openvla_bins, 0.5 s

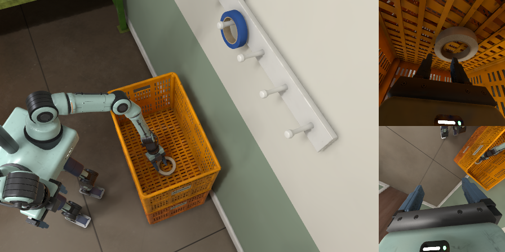R -395 235 947, -6 42 90, 35 -84 42, 94. L -161 226 1858, 25 74 63, 80 -52 30, 46. Camera 2237, 6 -43 -90

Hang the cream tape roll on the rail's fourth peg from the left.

128 128 128 128 128 128 255 121 130 135 128 127 127 125
